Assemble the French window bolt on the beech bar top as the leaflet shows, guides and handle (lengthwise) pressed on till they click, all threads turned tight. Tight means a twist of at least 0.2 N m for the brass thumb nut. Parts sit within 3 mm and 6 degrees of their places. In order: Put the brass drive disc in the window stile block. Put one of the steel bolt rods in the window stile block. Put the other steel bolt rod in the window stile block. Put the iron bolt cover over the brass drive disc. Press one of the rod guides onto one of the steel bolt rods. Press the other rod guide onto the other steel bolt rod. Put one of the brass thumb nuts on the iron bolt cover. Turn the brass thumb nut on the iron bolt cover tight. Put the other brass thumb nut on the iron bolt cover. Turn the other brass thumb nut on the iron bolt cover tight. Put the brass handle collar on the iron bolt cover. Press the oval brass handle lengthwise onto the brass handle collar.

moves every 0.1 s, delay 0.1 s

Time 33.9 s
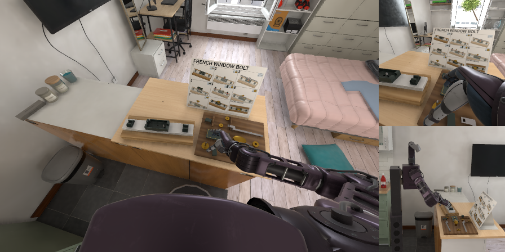C559 R524630311441578518528500596070t513490603i515589604m504555595r489561599l478570591e604586253 E505559

Rm502482468r502473460l504462461
R499500500499500500500r501493476
Rm500499495l501499484
Rm500500498r500500495l501501495
R501501502t500509501i500490501m500500499l500501497
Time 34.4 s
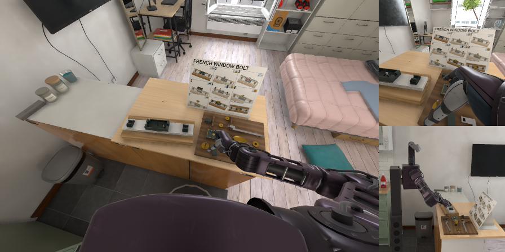C559 R524630311440579517528501596060t513489603i513588604m505537563r491533558l482532552e604586254 E505559

R504505505t500512501i500488501
R508514509500500499500t500514500i500487500
R513528515t500512500i500489500
R514536517t500513500i500488500
R508533512t500514500i500488500
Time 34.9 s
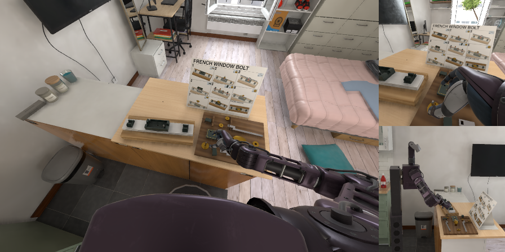C559 R528639316441579517528500596031t513509604i513568606m505537563r491533556l482533550e604587253 E505559

R502523506m500500499r500501499l501500499
R499511502t500499500i500498500m500499500r500501500l501500500
Rt500502500i500498500m499500500
R499500500t501511498i502487497m500500499r500500499l500500499
Rt500502500i500499500m500501500r500499500l500499500
